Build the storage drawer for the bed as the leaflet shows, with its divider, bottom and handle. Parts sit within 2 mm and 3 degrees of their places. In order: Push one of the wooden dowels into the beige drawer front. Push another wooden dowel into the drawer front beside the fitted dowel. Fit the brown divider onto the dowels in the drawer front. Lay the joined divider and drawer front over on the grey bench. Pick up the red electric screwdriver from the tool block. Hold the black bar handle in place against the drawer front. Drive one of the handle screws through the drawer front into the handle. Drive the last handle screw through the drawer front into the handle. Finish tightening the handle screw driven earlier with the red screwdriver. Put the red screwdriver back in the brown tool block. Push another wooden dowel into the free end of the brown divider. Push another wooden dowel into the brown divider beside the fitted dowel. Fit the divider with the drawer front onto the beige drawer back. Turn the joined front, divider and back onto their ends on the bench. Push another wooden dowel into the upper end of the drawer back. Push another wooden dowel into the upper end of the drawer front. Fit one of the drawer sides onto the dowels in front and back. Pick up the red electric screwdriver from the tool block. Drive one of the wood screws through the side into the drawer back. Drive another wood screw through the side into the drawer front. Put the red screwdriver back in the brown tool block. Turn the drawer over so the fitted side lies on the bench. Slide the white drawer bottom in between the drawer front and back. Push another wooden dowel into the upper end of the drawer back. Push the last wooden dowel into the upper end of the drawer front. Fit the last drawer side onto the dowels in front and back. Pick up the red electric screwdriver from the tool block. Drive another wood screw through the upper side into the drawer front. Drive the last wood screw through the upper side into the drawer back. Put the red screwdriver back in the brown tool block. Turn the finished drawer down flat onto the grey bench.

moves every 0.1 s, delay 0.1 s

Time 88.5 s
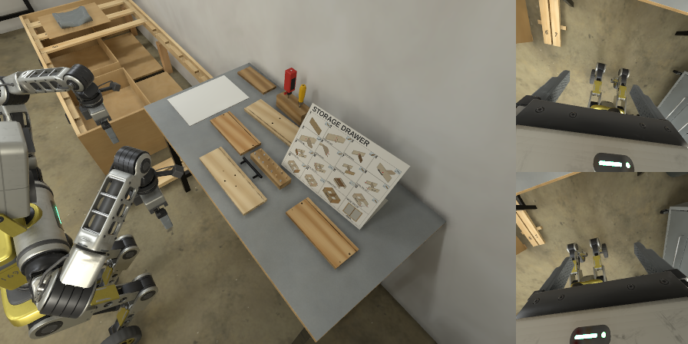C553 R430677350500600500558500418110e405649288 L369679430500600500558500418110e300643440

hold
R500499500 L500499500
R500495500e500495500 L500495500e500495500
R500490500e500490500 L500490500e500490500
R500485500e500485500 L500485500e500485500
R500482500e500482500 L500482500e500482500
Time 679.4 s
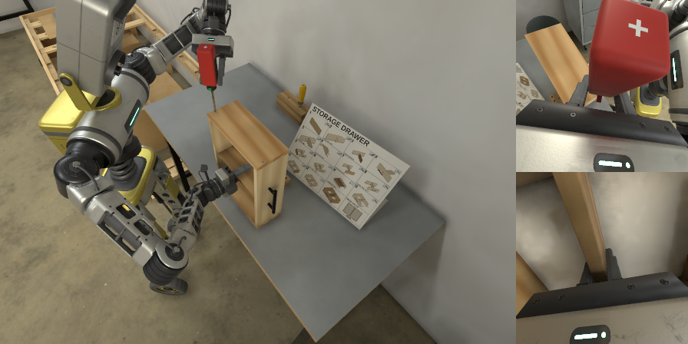C553 R494701407580500559500400500015e445669310 L465628426492570429401500511042e447630520

L500506499503503500500
L500500500501503500500
L500492500
L502484502500499501500
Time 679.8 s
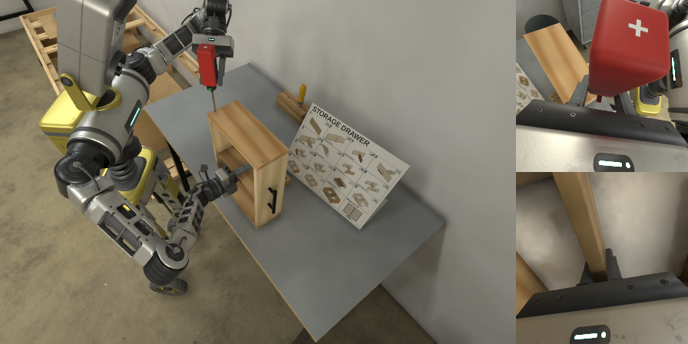C553 R494701407580500559500400500015e444669310 L465627426490570430401500513042e448630519

L508480511499493501500
L515484521498486502500
L525494533498477503500e474501521
L532504542498471504500
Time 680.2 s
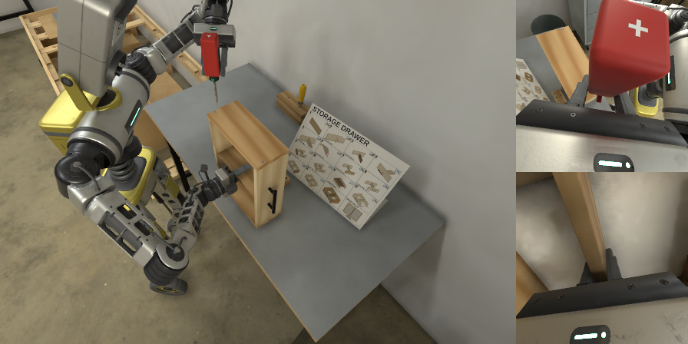C553 R494701407580500559500400500015e444669310 L469621430496570428400498503042e446628520

L535512548498468505500
L535516549498467505500
L535520548498467505500
L535523548498467505500
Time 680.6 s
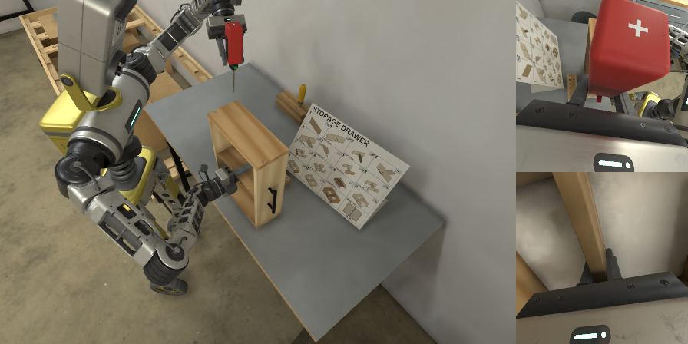C553 R494701407580500559500400500015e444669310 L483625450524568431409491459042e432632530

L534525549499467505500
L533527549500468505500
L532530548500469504500
L530533547500470504500
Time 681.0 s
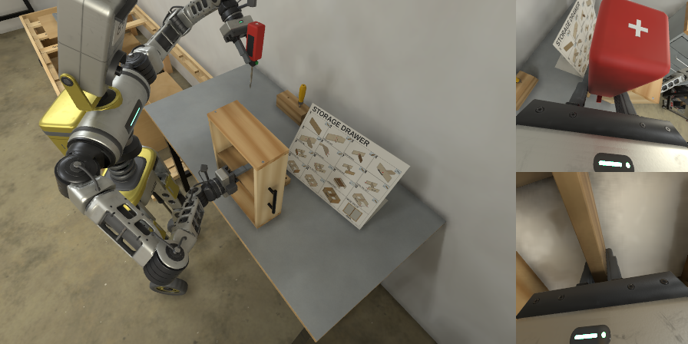C553 R494701407580500559500400500015e444669310 L499637473551570450444483419042e420637535

L529535546501470503500
L529536546502471502500
L528537545503472502500
L526538543504473501500
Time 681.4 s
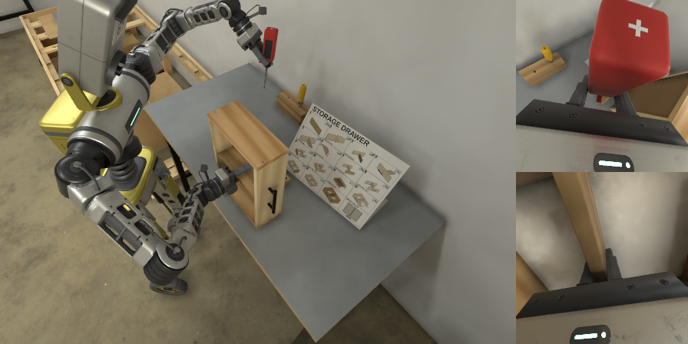C553 R494701407580500559500400500015e444669310 L510651491563573473480482404042e417639536

L525539542504475500500
L524541541505476500500
L524542541506476500500
Re500500499 L524542539506477500500e519504494
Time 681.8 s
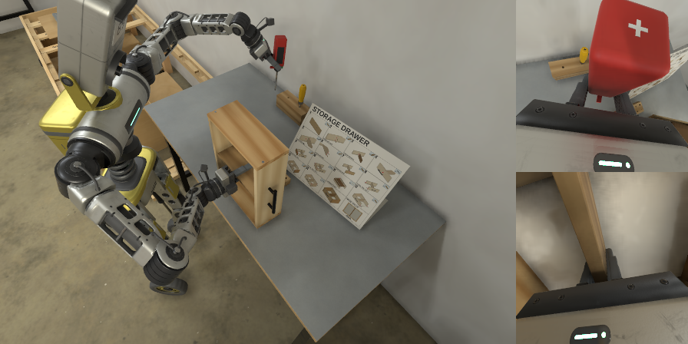C553 R494701407580500559500400500015e444669310 L522670512566575506522488403042e421642535

L522543538507479499500
L521542536508481498500
L518541531507484499500
L515536525505488499500
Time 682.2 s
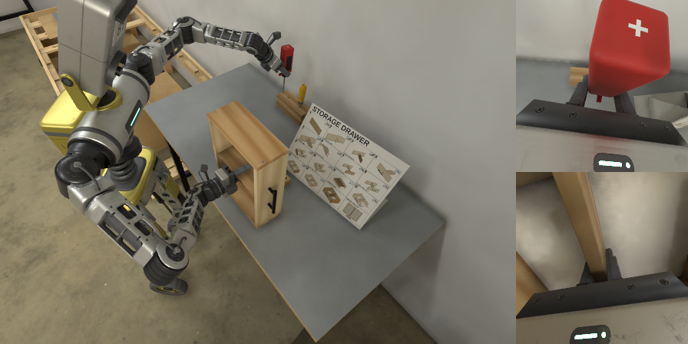C553 R494701407580500559500400500015e444669310 L531689528561573532550497413042e430645531

L510529516504493499500
L506521509502497499500
L503513504
L502508501
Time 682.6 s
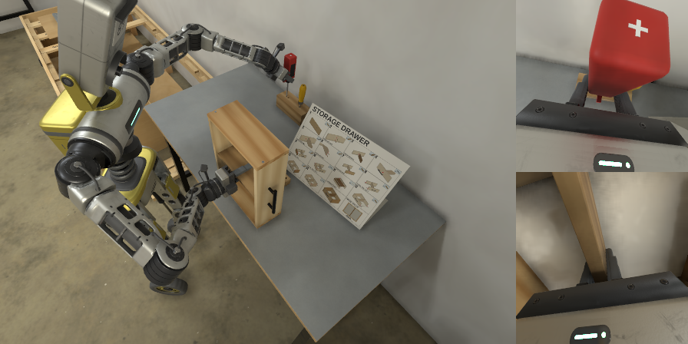C553 R494701407580500559500400500015e444669310 L535700535558571541558500419042e434648529

L501503500
hold
hold
hold
hold
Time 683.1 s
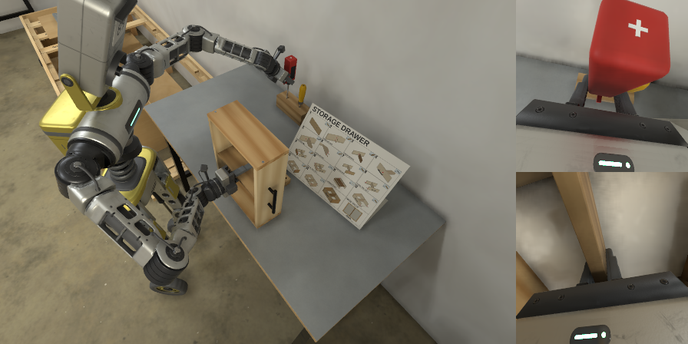C553 R494701407580500559500400500015e444669310 L536702535558571541558500418042e435649529

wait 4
L500500502
L502501504501499500500
L503502507
L505502509
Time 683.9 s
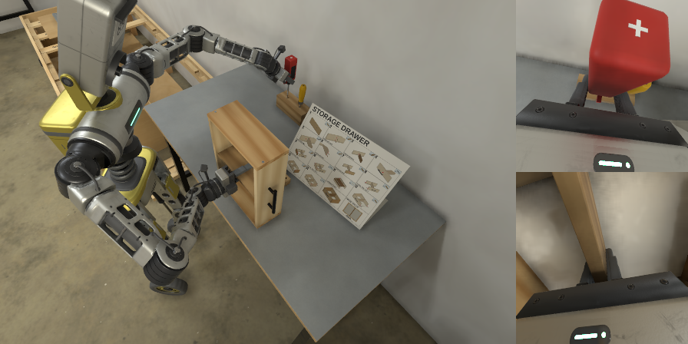C553 R494701407580500559500400500015e444669310 L536702537557570542559500419042e435649528

L505502510
L504503508
L502504506501500499500
L501504503
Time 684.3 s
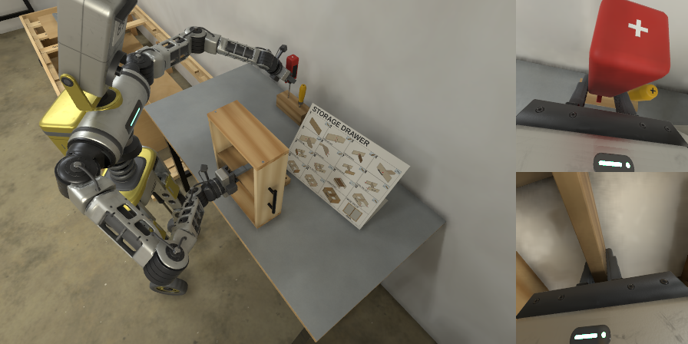C553 R494701407580500559500400500015e444669310 L538704541558570542559500419042e437650528

L501504501
L500504500
L500503500
L500501500
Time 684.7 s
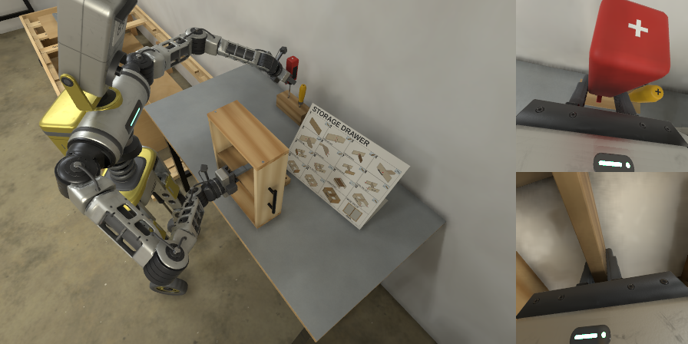C553 R494701407580500559500400500015e444669310 L538706541558570542558501419042e437651527

L500500499
hold
hold
hold
R500496500 L500504500
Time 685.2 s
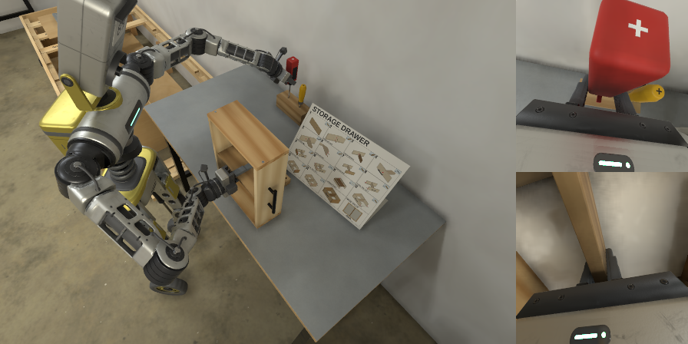C553 R494701407580500559500400500015e444669310 L538706541558570542559501419042e437651527

R500491500 L500510500
R500482500 L499518500
R501471500 L499522500
R504463500499501498500 L499523501e506506495
